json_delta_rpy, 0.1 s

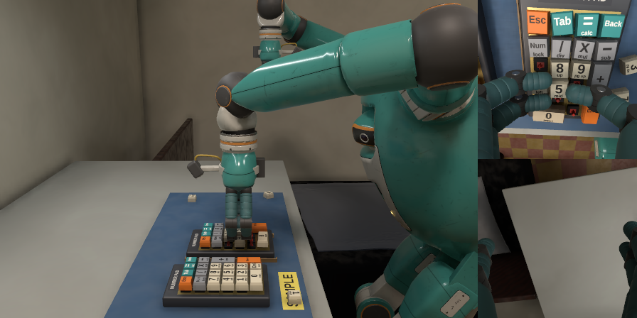R 392 -133 221, 0 0 -100, 0 100 0, 126, tips 0 -75 146, 12 74 147, -12 74 147. L 416 399 43, 0 1 -100, 9 -100 -1, 12, tips 0 16 130, 12 -13 131, -12 -13 131. Camera 337 1071 349, 11 -96 -25, -99 -12 -1

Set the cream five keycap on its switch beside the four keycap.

{"left": {"grip": 0.15, "thumb": {"thumb_x": 0.0, "thumb_y": 2.3, "thumb_z": 0.1}, "index": {"index_x": 0.0, "index_y": -1.2, "index_z": 0.1}, "middle": {"middle_x": 0.0, "middle_y": -1.1, "middle_z": 0.1}}}
